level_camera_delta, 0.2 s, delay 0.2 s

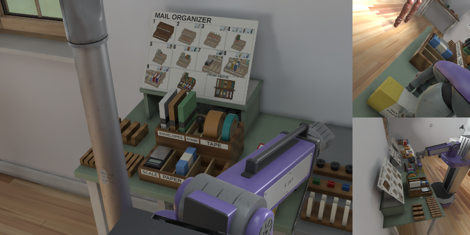R 231 966 1078, 0 100 0, -93 0 36, 24, tips 16 28 122, 24 68 123, 6 67 123, -8 30 73, -17 31 64. Base. Camera 1822, -4 54 84, 100 7 0

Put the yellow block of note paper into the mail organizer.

R468456524500500500485t503524491i498488497m499485494r500498494l500499494 B500500500
